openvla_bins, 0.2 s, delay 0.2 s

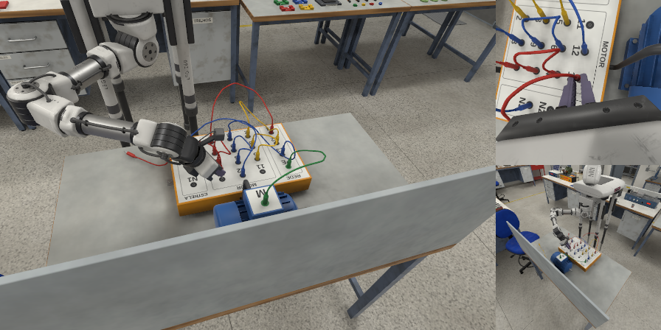R -83 16 840, 41 32 86, 61 60 -51, 11. Base. Camera 746, 5 -67 -74

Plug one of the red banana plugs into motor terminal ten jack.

128 130 131 128 128 128 0 128 128 128
